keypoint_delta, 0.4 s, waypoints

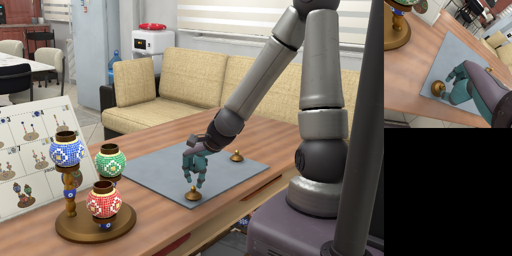R 19 501 1025, 0 100 0, -65 0 76, 14, tips 15 26 124, 16 67 125, 6 43 75, -10 40 66, -21 39 60. Base. Camera 566, 1 31 95, 100 -2 0

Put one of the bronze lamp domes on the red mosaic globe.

R500521501491501509506501492t500508500i500494500m500500500r500500500l501500499 B500500500
